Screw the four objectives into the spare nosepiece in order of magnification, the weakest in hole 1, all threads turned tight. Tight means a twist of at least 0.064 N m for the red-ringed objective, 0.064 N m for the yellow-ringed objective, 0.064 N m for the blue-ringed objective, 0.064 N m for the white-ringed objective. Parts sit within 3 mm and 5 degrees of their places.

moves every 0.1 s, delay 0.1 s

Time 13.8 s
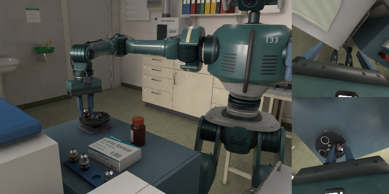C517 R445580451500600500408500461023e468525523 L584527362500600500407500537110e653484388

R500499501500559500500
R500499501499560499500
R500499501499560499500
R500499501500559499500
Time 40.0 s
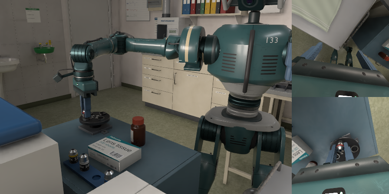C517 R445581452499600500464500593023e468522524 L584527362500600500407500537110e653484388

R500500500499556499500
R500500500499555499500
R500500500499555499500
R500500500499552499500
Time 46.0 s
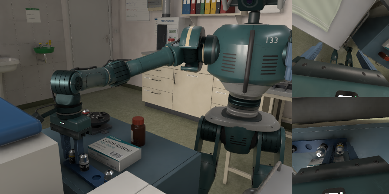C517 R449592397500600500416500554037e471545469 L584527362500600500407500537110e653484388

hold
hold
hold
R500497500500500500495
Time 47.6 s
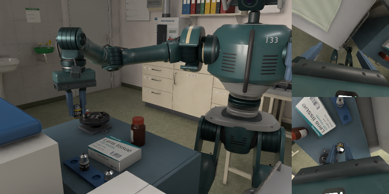C517 R447566423500600500429500429023e464532496 L584527362500600500407500537110e653484388

R498500543501447501500
R498500543501447501500
R498500543500447500500
R497502543500448500500
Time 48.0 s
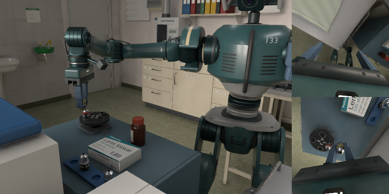C517 R446567442500600500502500400023e465527516 L584527362500600500407500537110e653484388

R497504542501447500500
R498511539501453500500
R498520533500463500500
R499522523500476500500
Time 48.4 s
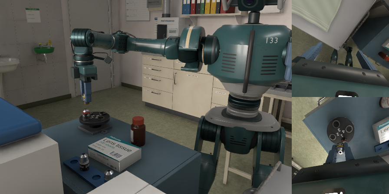C517 R445570460500600500568500427023e472519532 L584527362500600500407500537110e653484388

R499519510500489500500
R499514502500496500500
hold
hold
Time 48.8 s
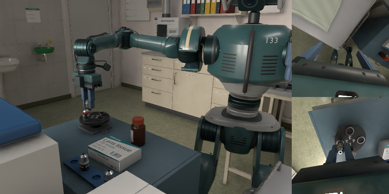C517 R445578464500600500579500439023e473517534 L584527362500600500407500537110e653484388

hold
hold
R500502500
R501505500
R501505500
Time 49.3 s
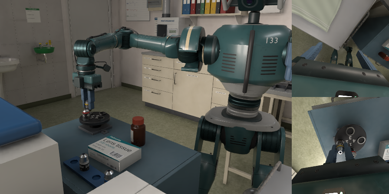C517 R445578464500600500579500439023e473517534 L584527362500600500407500537110e653484388

R500504500
R500503500
R500502500500504500500
R500501500500525500500
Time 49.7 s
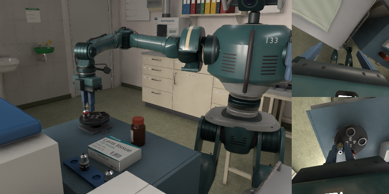C517 R445580464500600500579500438023e473517534 L584527362500600500407500537110e653484388

R500500500500547500500
R500500500500557500500
R500500500500559500500
R500500500499559500500e500503501
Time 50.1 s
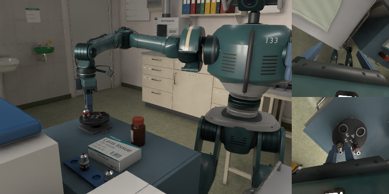C517 R445580464500600500521500402023e473517534 L584527362500600500407500537110e653484388

R500500500499559499500
R500499500499559499500
R500499500499560500500
R500499500499560500500
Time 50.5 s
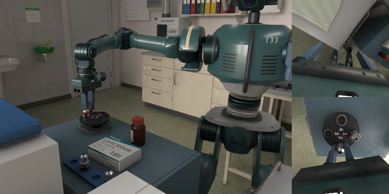C517 R445580464500600500436500423023e473518534 L584527362500600500407500537110e653484388

R500499500499559500500
R500499500499559500500
R500499500499559500500
R500499500499559500500
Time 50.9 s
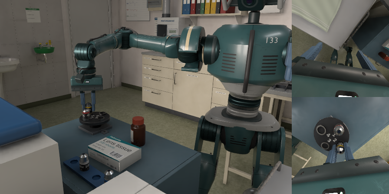C517 R445580464500600501400500502023e473517534 L584527362500600500407500537110e653484388

R500499500499559500500
R500499500499559500500e500502501
R500499500499560500500
R500499500499560500500
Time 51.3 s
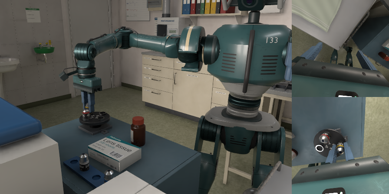C517 R445581464500600501439499579023e473517534 L584527362500600500407500537110e653484388

R500499500499559500500
R501499500499559500500
R501499500499559500500
R501499500498559500500
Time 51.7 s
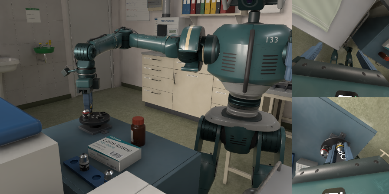C517 R445581464500600501524499597023e473517533 L584527362500600500407500537110e653484388

R500499500498559500500
R500499500499559499500
R500499500499555499500e500504501
R500499500499535500500
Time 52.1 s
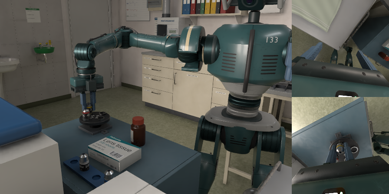C517 R445581464500600501591500543023e473517534 L584527362500600500407500537110e653484388

hold
hold
hold
R500499500500498500510
